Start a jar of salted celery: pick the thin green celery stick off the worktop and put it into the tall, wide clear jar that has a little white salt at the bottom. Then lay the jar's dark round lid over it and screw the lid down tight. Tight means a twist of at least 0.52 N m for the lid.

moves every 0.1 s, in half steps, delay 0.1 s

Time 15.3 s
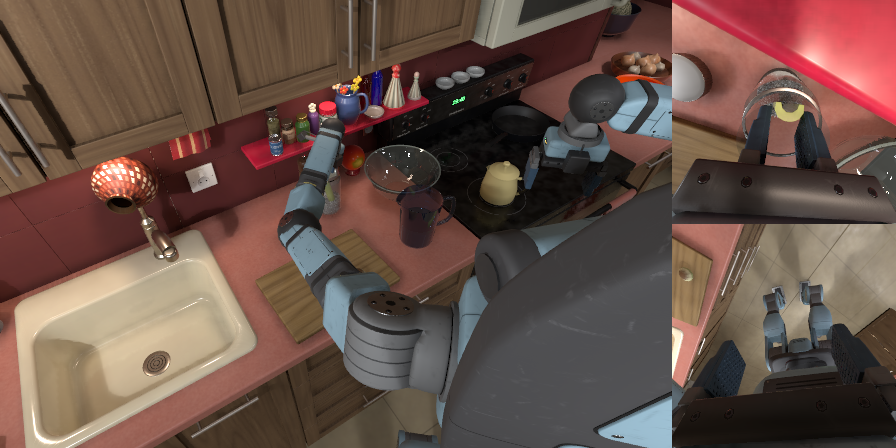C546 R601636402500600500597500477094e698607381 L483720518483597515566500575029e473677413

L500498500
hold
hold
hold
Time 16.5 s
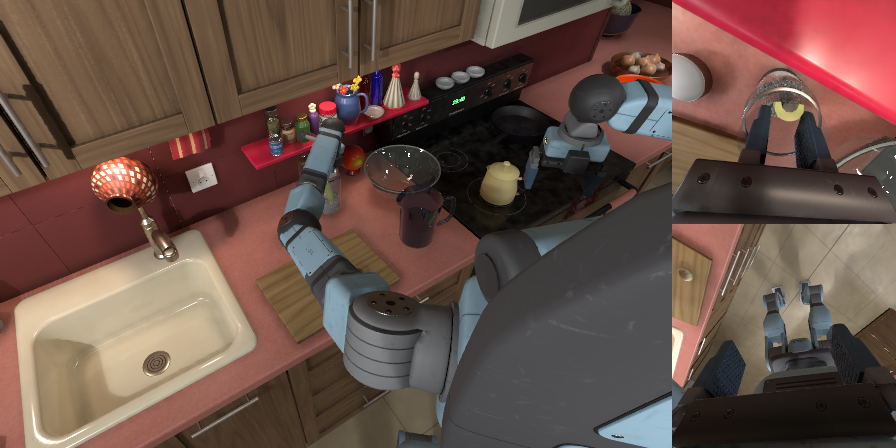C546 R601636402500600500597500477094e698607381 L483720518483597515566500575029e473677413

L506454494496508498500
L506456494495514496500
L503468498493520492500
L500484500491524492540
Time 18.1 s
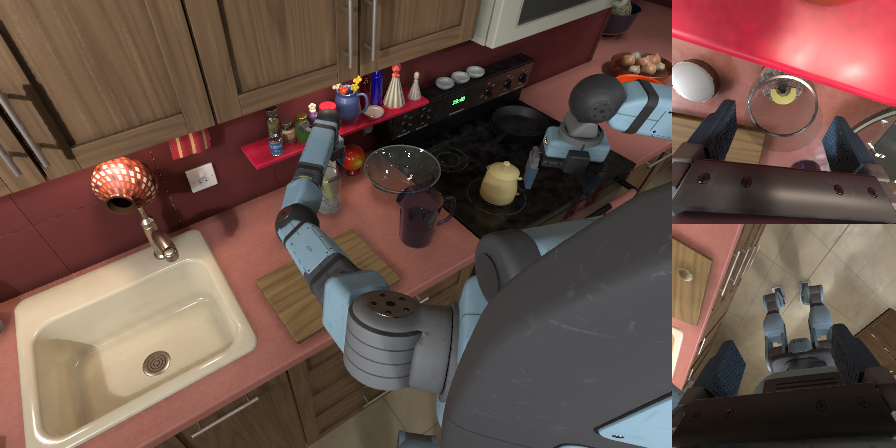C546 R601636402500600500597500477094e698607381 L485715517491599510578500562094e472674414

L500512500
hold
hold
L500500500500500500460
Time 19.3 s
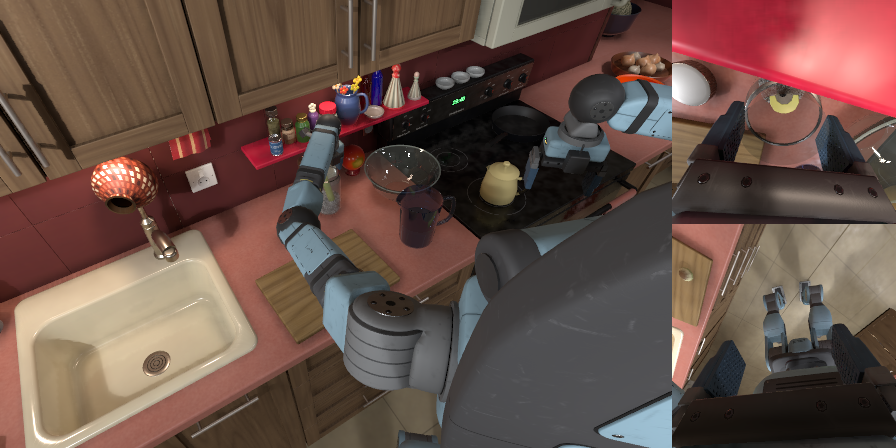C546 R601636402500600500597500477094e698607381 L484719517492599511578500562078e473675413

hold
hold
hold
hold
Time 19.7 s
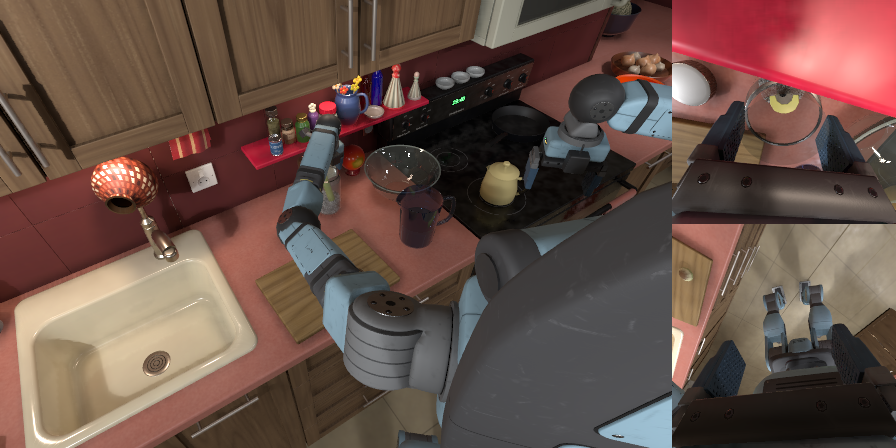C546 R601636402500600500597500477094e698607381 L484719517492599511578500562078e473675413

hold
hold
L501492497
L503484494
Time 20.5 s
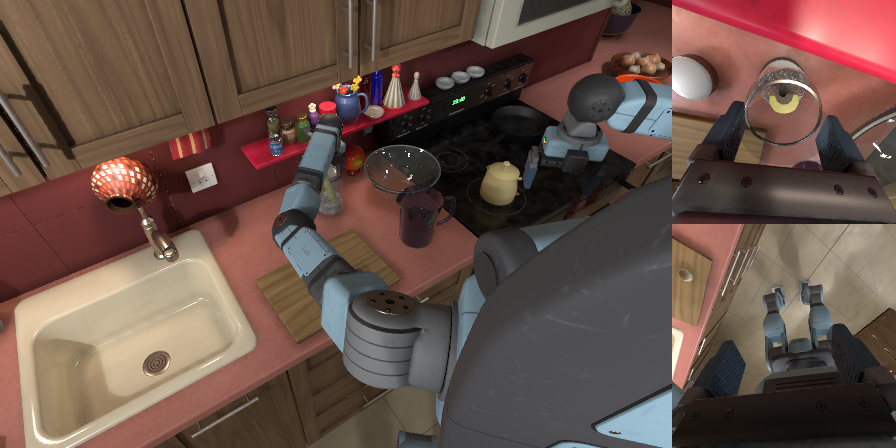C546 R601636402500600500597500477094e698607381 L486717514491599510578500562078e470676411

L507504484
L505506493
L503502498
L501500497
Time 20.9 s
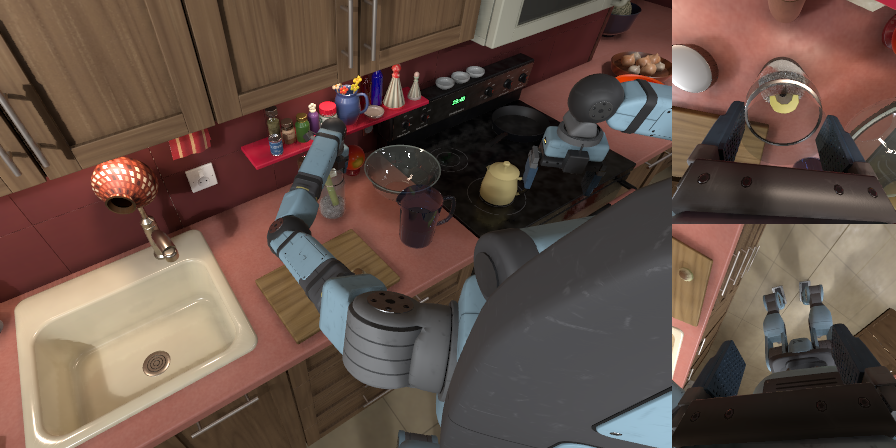C546 R601636402500600500597500477094e698607381 L488718511492599510578500562078e468679409

L501496497
L501500497500500500516
hold
hold
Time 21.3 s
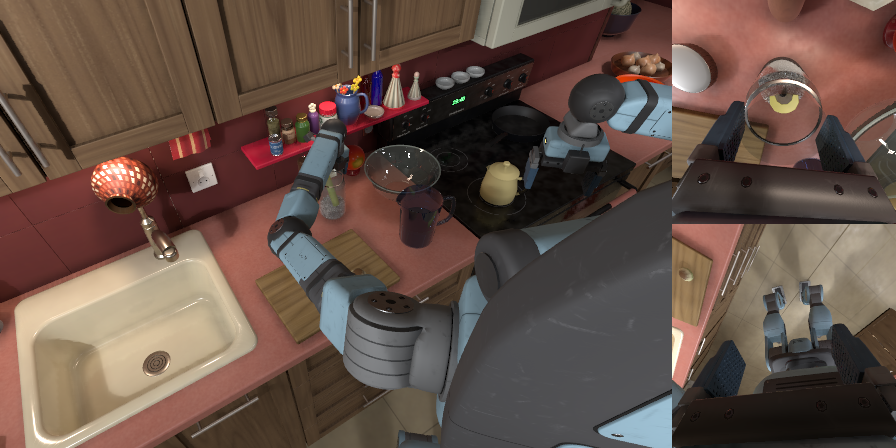C546 R601636402500600500597500477094e698607381 L488719511492599511578500562078e468679409

hold
L500502500
hold
hold
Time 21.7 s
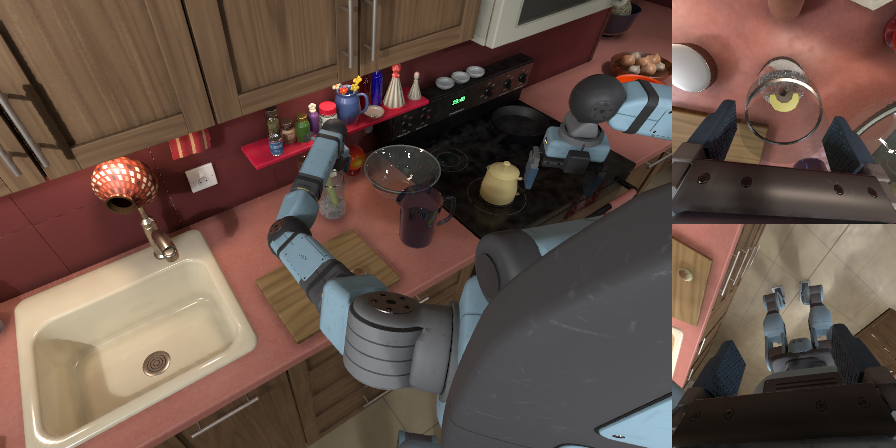C546 R601636402500600500597500477094e698607381 L489718511492599511578500562094e468679409

hold
hold
hold
L500484500
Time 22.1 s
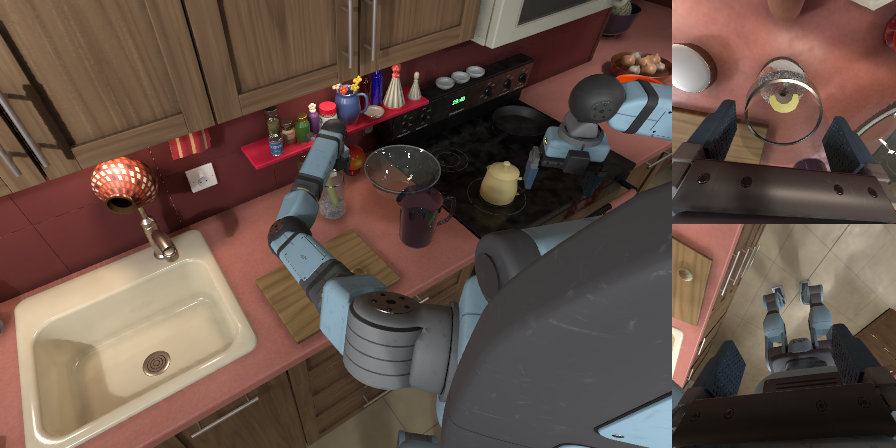C546 R601636402500600500597500477094e698607381 L489719511492599511578500562094e468679409

L501468497
L499454494500498500500
L496446489500496500500
L481448479500492500500
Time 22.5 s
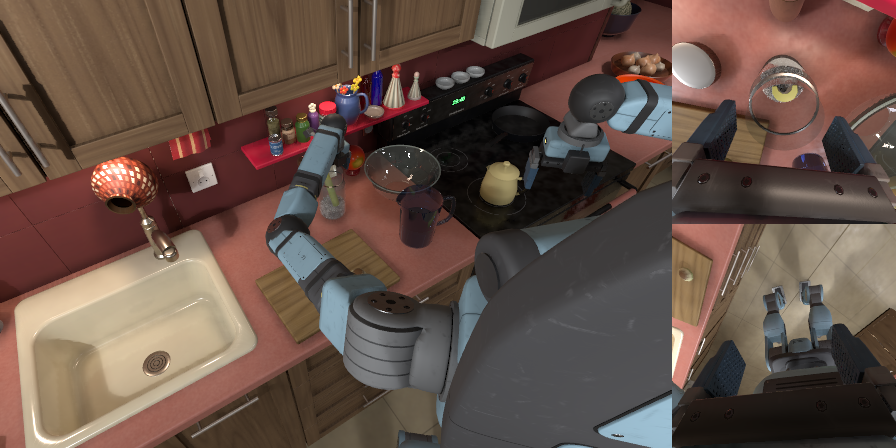C546 R601636402500600500597500477094e698607381 L488711510491599511577500563094e465677409

L464458470499486498500e456486479
L444474458498480497500
L431488447497476495500
L423502440497472495500
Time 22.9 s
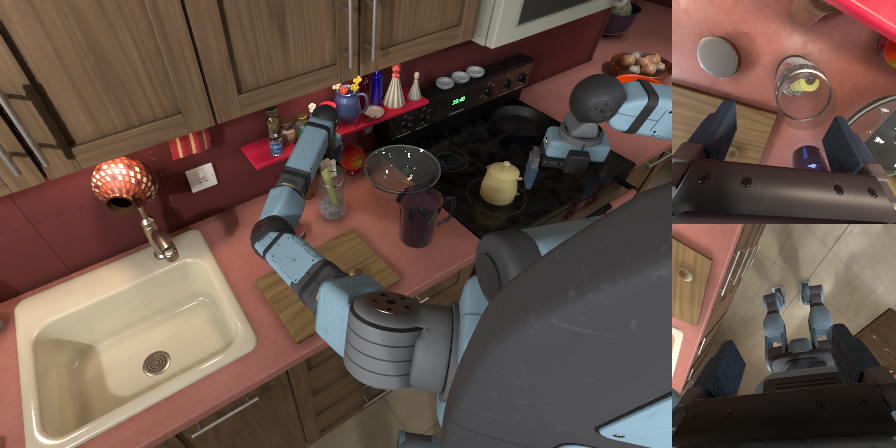C546 R601636402500600500597500477094e698607381 L481703504491599510571499571094e457675405

L420512440497472495500
L427524445497472495500
L436536451497470495500
L452554463495470496500
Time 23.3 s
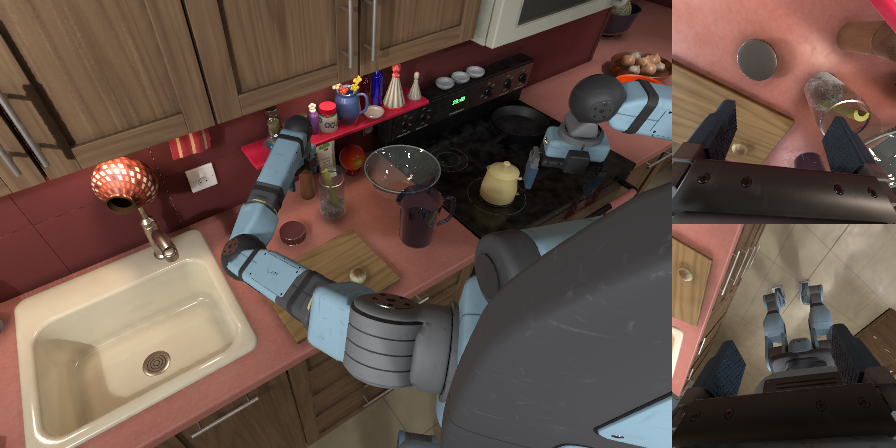C546 R601636402500600500597500477094e698607381 L464705491494600506554498584094e443676392

L467570475495472496500
L480588486497472495500
L491598492497470495500e507528489
L495598496498472497500
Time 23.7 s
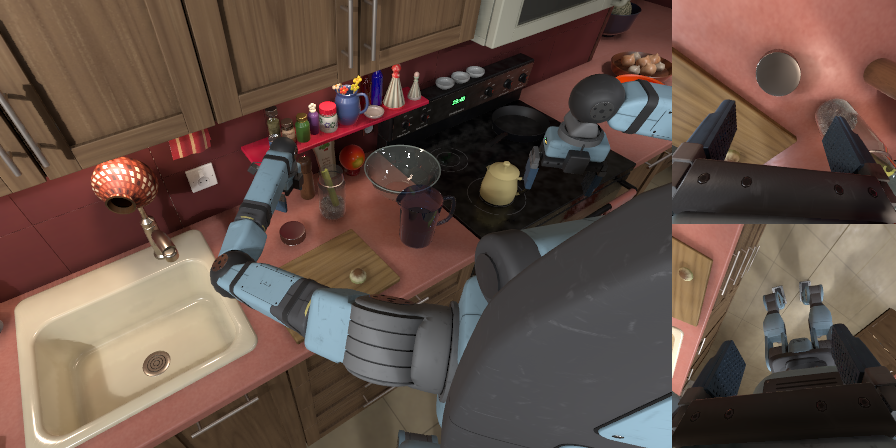C546 R601636402500600500597500477094e698607381 L456721484497600503534499594094e440681385

L498592497498474497500
L498578497498478497500
L499558498499484498500
L499532498500490500500
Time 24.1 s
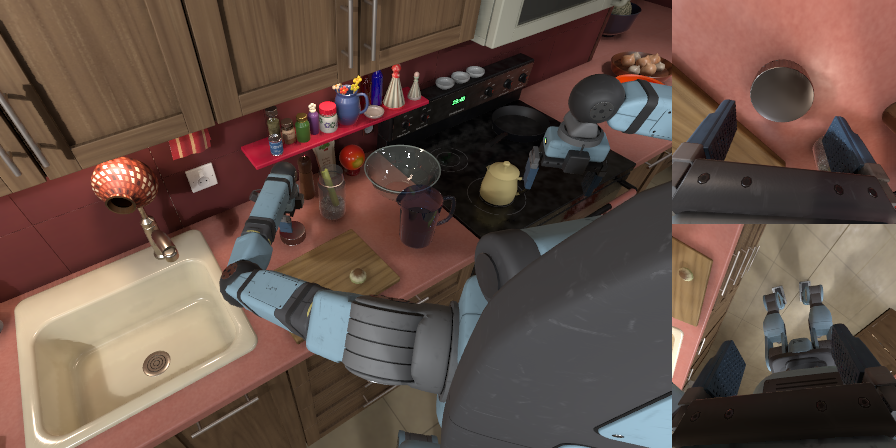C546 R601636402500600500597500477094e698607381 L455741483500600500514500599094e444688384

hold
L500498500500500500500
hold
hold
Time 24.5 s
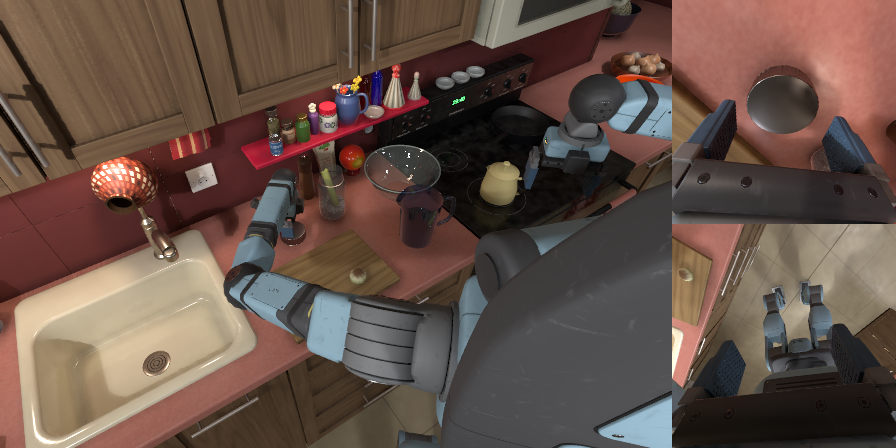C546 R601636402500600500597500477094e698607381 L455745483500600500510500600094e445690384

hold
hold
L500508500
L502516499
L501526497
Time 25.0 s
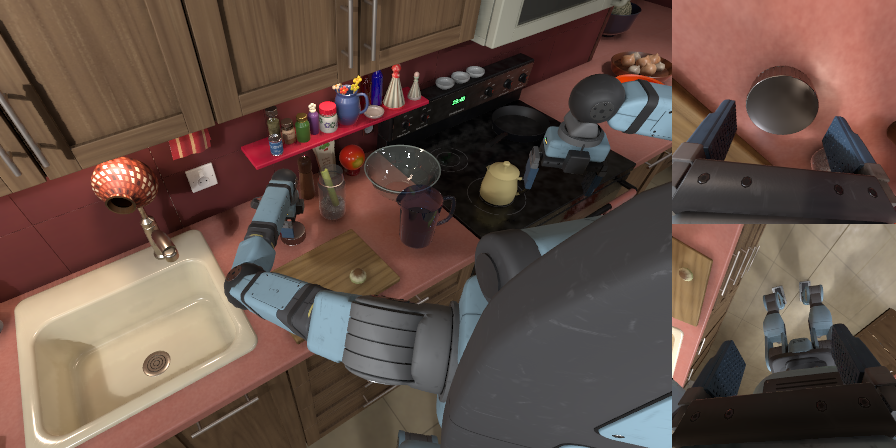C546 R601636402500600500597500477094e698607381 L456747483500600500510500600094e445690384

L499532498
L500534500
L500534500
L502528499
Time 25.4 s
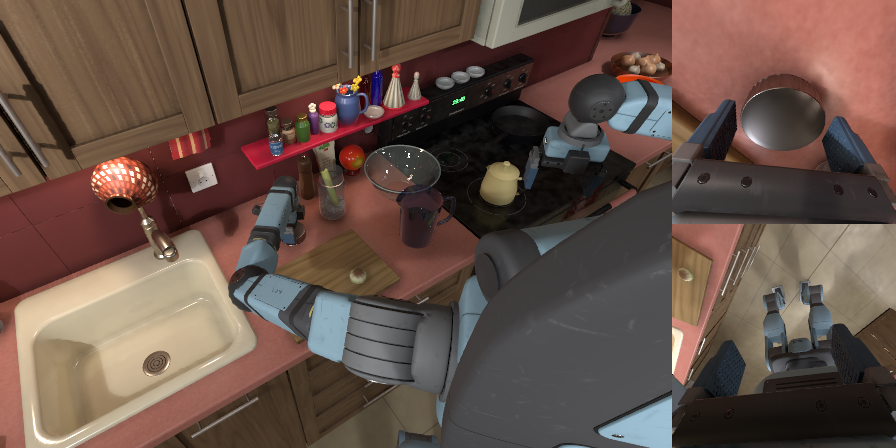C546 R601636402500600500597500477094e698607381 L455754483500600500510500600094e447693384

L500520500
L500512500
hold
hold
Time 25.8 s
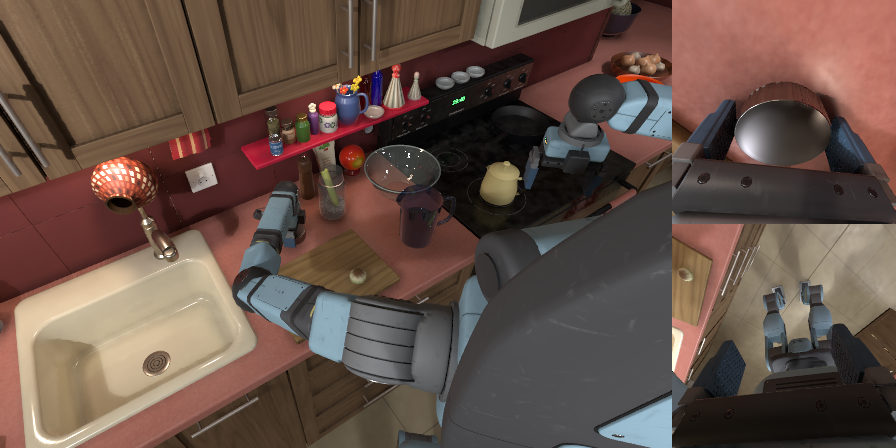C546 R601636402500600500597500477094e698607381 L455757483500600500510500600094e448694385

L500498500500500500460
L500500500500500500460
L500500500500500500460
L500500500500500500490
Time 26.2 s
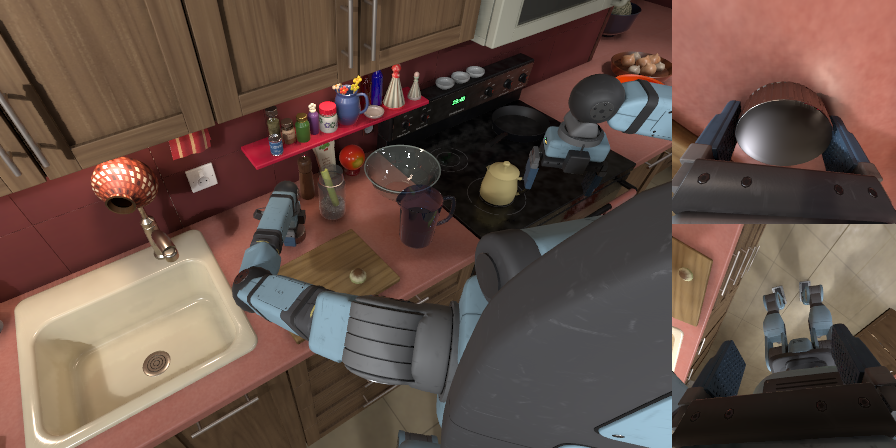C546 R601636402500600500597500477094e698607381 L455757483500600500510500600085e448694385

L500500500500500500490
L500500500500500500490
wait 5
L500476500
L500450500
L500426500500494500500
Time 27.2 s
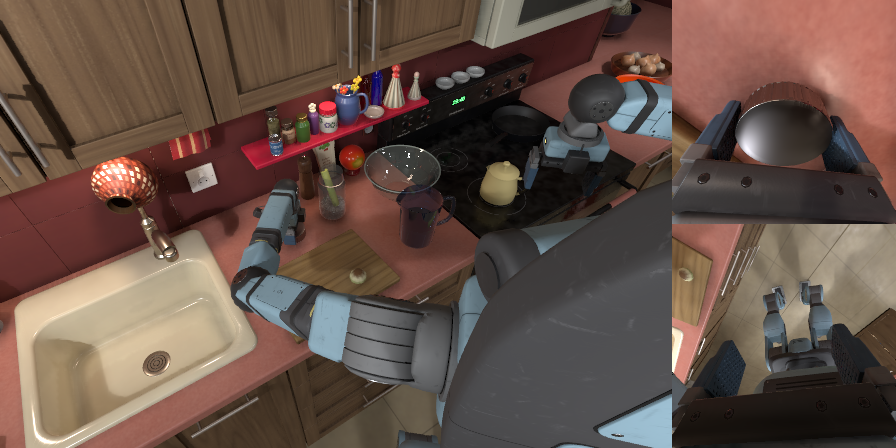C546 R601636402500600500597500477094e698607381 L456753483500600500510500600085e448693384

L500412500500490500500e473468497
L500402500499486498500
L500400500499480498500
L506404506500478500500
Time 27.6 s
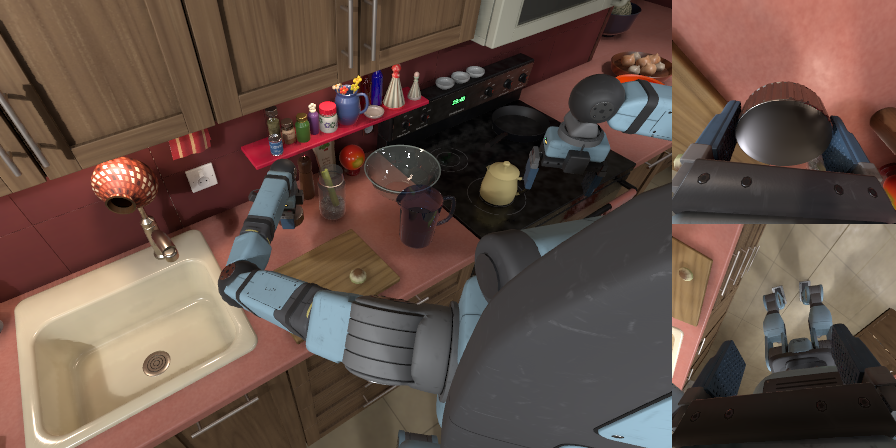C546 R601636402500600500597500477094e698607381 L456733483500600500501500600085e442687384

L515410514500476500500
L528418525500476500500
L540428535500476500500
L555444545498476501500
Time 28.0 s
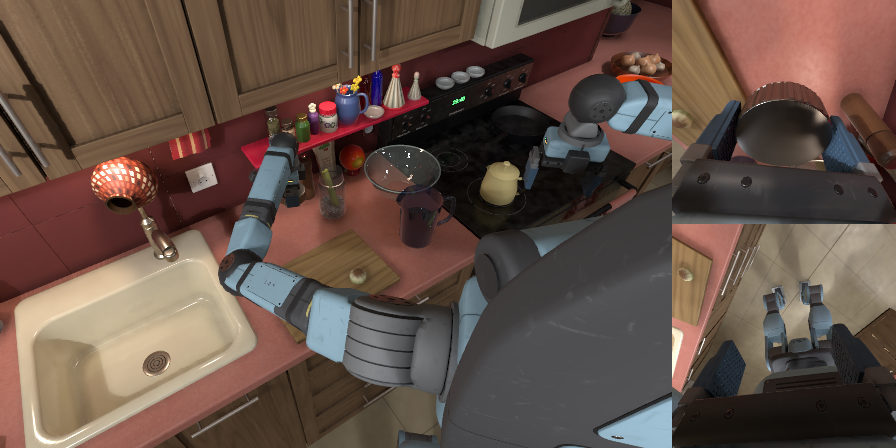C546 R601636402500600500597500477094e698607381 L460714487500600500482500598085e443682388

L565458555498476501500
L571472561500476500500
L571484561502476499500e568484560
L570498559500478500500
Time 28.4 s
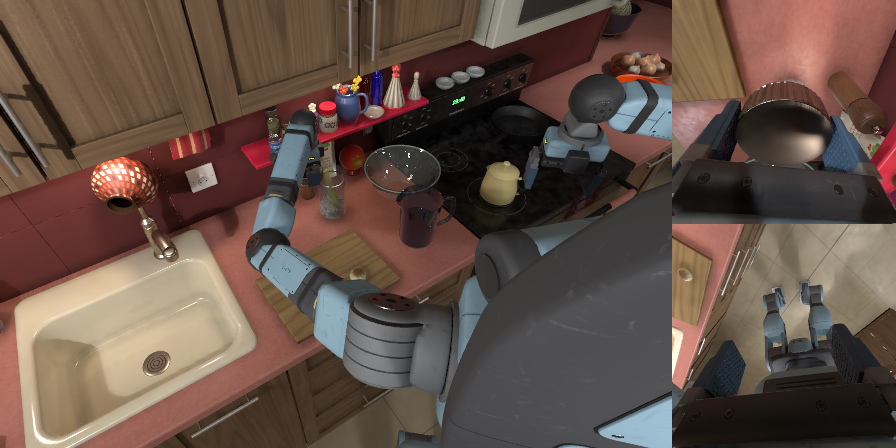C546 R601636402500600500597500477094e698607381 L475705499500600499464501593085e456680401

L564506553501480502500
L551512542503486501500
L535516529502490499500
L517518513
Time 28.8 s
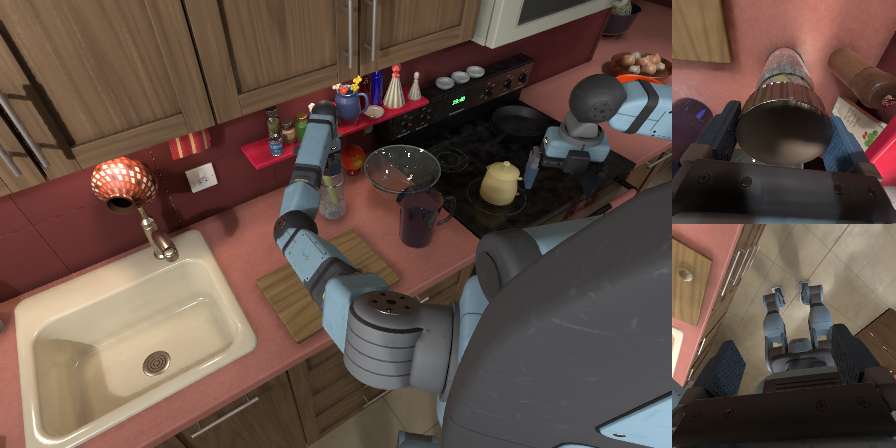C546 R601636402500600500597500477094e698607381 L487707510500600500452500588085e471677412

L505516504
hold
L500504500
hold
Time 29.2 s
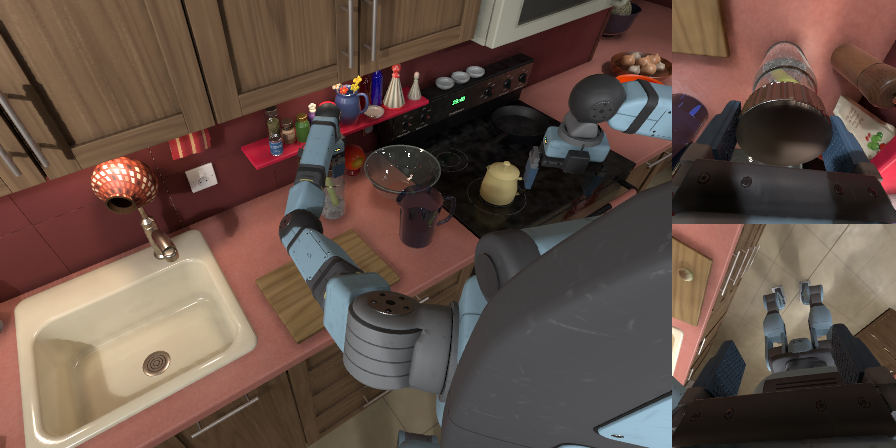C546 R601636402500600500597500477094e698607381 L489709511500600500451500587085e474677413

L500500500
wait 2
L500502500
L498504501
L498508501
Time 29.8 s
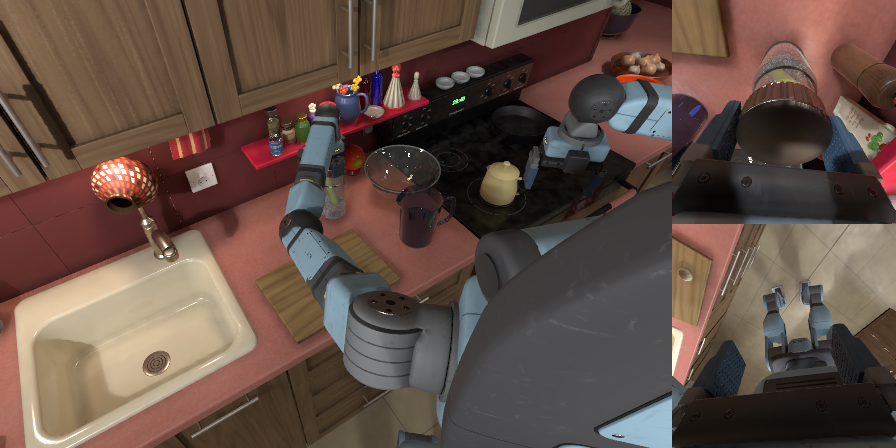C546 R601636402500600500597500477094e698607381 L489710511500600500451500587085e474677413

L498510501
L500512500
L500512500
L500512500
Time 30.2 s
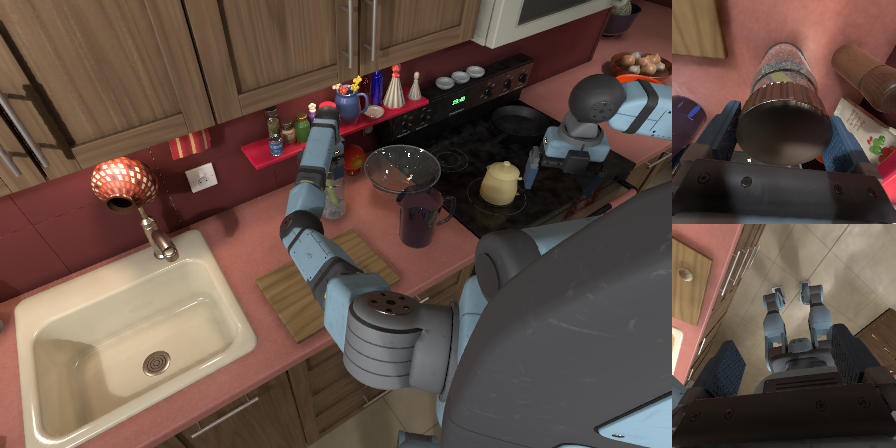C546 R601636402500600500597500477094e698607381 L488712511500600500451500587085e475678413

L500512500
L499512498
L500510500
L500510500
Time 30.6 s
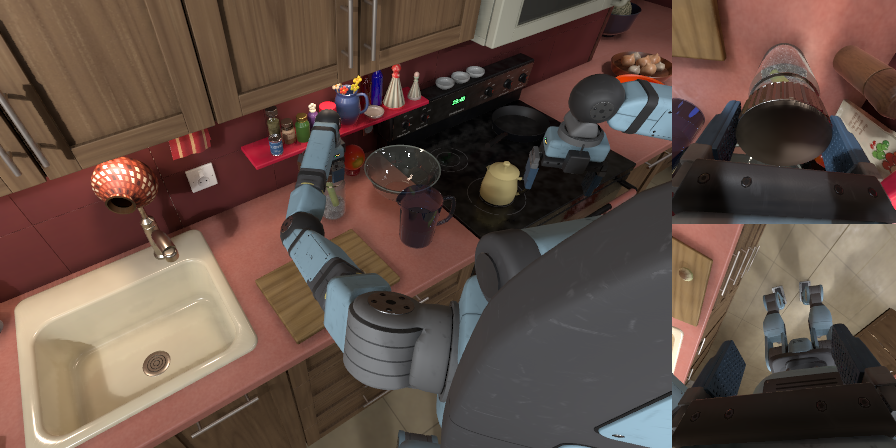C546 R601636402500600500597500477094e698607381 L488715511500600500451500587085e475679413

L500510500
L500512500
L500510500
L500510500
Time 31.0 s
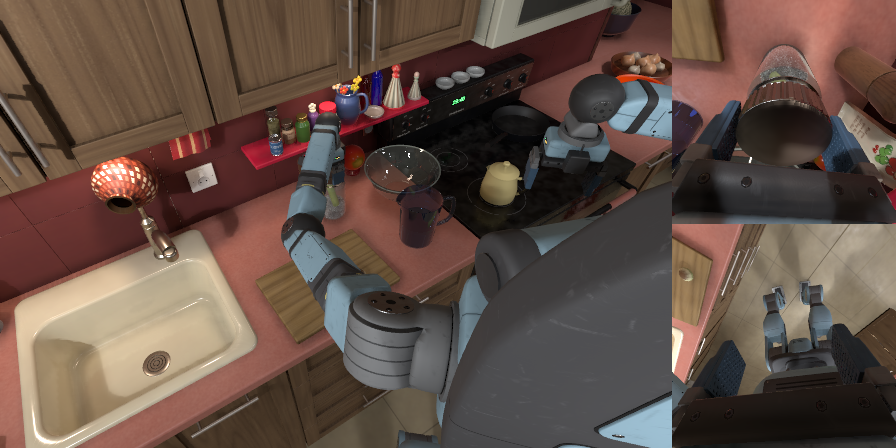C546 R601636402500600500597500477094e698607381 L488717511500600500451500587085e475680412

L500510500
L500512500
L500514500
L499502503
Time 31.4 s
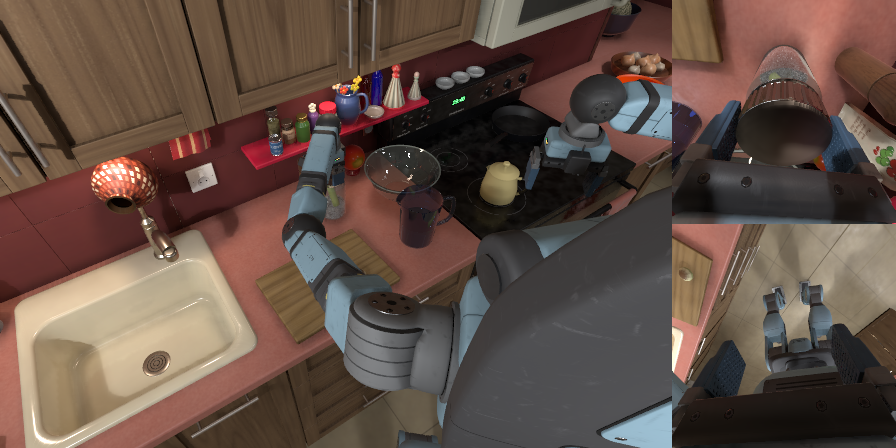C546 R602636401500600500597500477094e698607381 L488718511500600500451500587085e475680412

hold
L500502500
hold
hold
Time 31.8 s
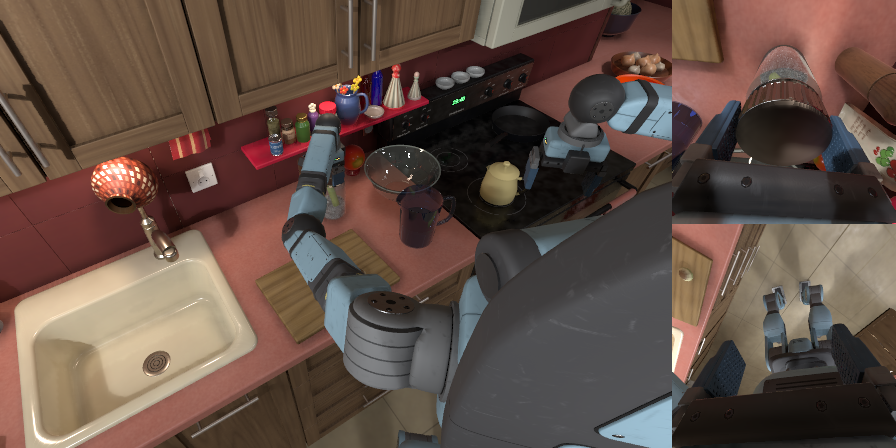C546 R601636402500600500597500477094e698607381 L488718511500600500451500587085e475680412

hold
hold
hold
hold
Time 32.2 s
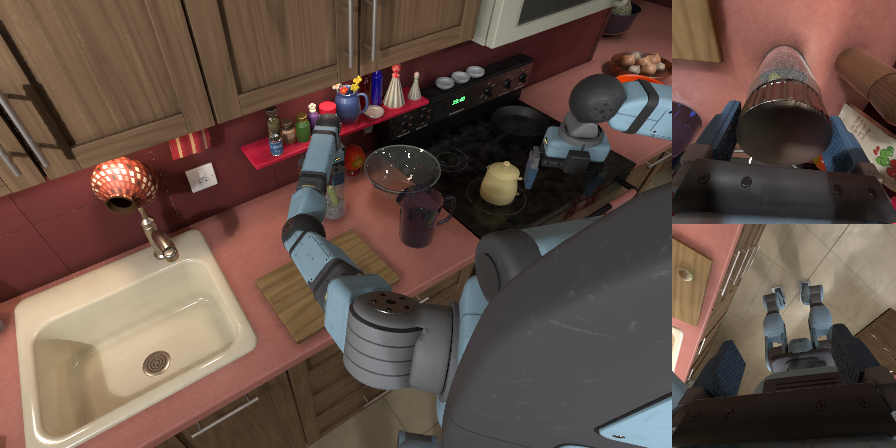C546 R601636402500600500597500477094e698607381 L488718511500600500451500587085e475680412

hold
hold
hold
hold
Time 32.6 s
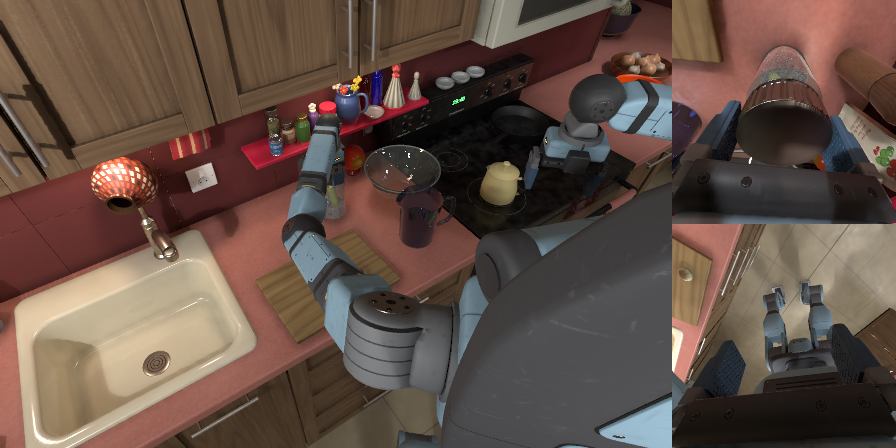C546 R601636402500600500597500477094e698607381 L488718511500600500451500587085e475680412

R494514501497504506500 L500510500
R488532500493510511500 L500516500500506500500
R484546500489514518500 L500518500500542500500
R479554503487518521500 L499518503500582500500
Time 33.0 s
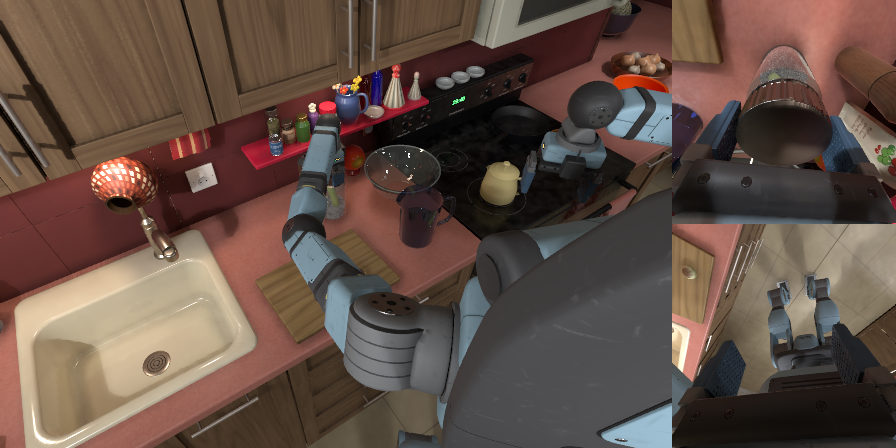C546 R600641401494600497596505472094e699610382 L489718511500600500456500590085e475680412

R476560502485520522500 L498518501500600500500
R474562503484520525500 L498518501500604500500
R474562503484520525500 L498518501500604500500
R476562502484520525500 L498518501500604500500e487490498
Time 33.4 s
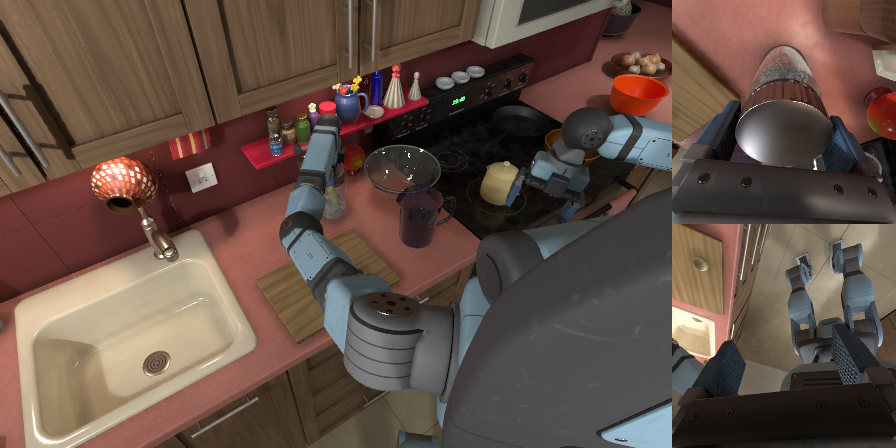C546 R595654401475596488588518457094e702623383 L489718511500600500529500596085e474678413

R474562503484520525500 L498518501500604500500
R474562503486520524500e515564494 L498516501500602500500e495498498
R475562505486520524500e516562491 L498516501500602500500e492496498
R477560504484520525500 L498516501500604500500e490494499
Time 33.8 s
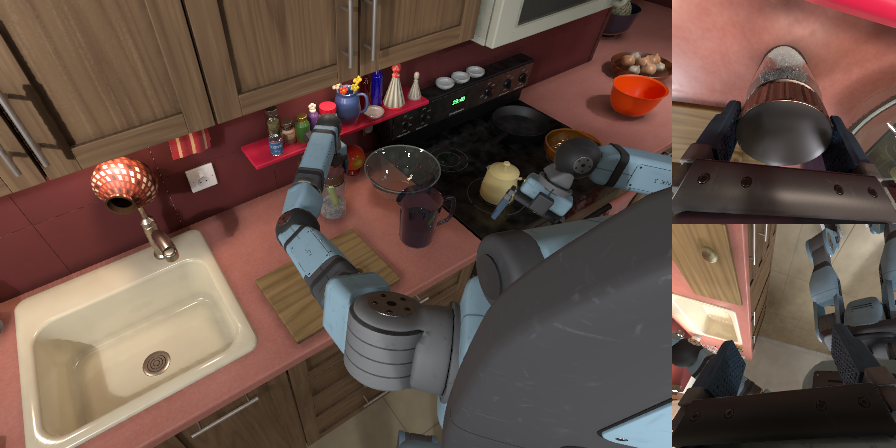C546 R589667401455588483576527441094e705638383 L489718511500600500588500548085e472676413

R476558502486520524500 L498516501500604500500e492494498
R479554503487518521500 L498516501500604500500e492494498
R481546504488514519500 L498516501500604500500
R486536503490512515500 L498516501500604500500
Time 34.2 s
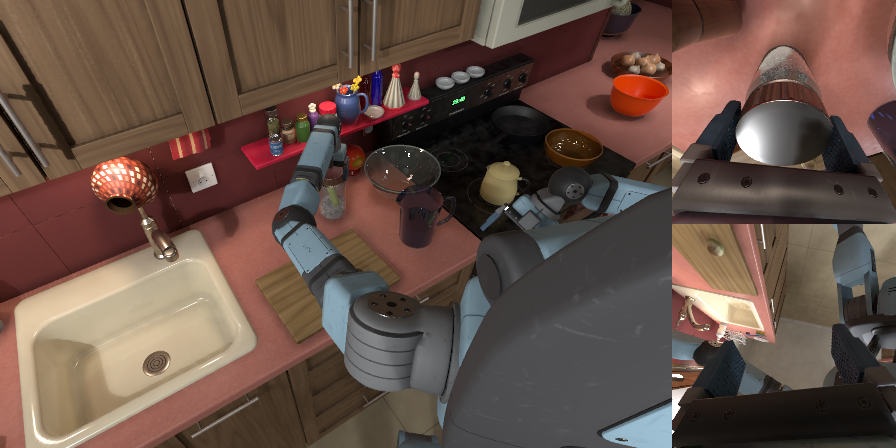C546 R584681401437575481560533427094e708656379 L489718511500600500592500462085e470673413

R491520505 L498516501500604500500
L498514501500596500500
R498502504500500500500 L498514501500560500500
hold
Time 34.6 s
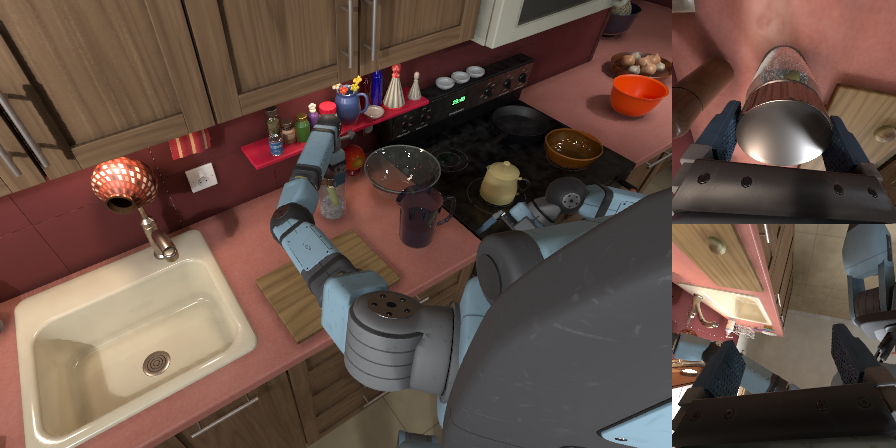C546 R583683401434573482557533425094e708659378 L489718511500600500553500415085e470672413

hold
R499500503
hold
hold
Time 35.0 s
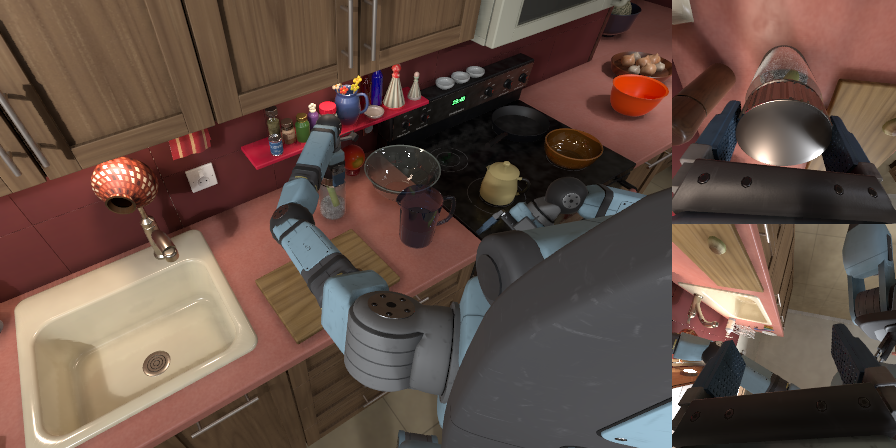C546 R583683401434573482557533425094e708659378 L489718511500600500550500413085e469672413

hold
R498502504
hold
R498502504
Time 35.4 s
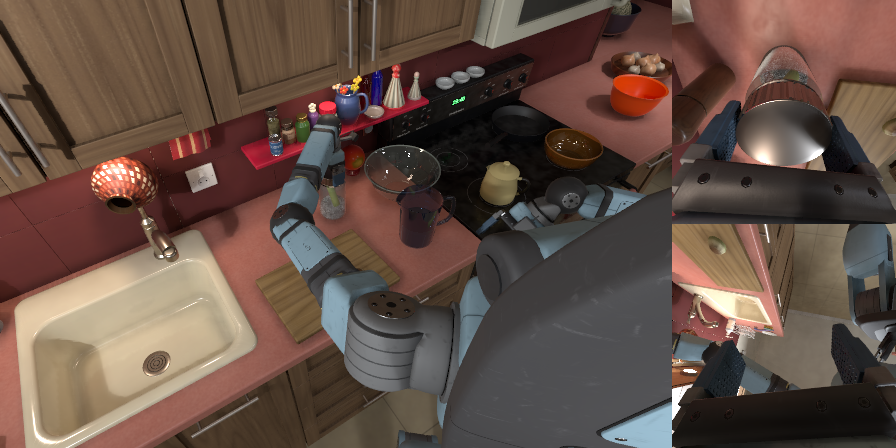C546 R583683401434573482557533425094e708659378 L489718511500600500550500413085e469672413

hold
hold
hold
hold
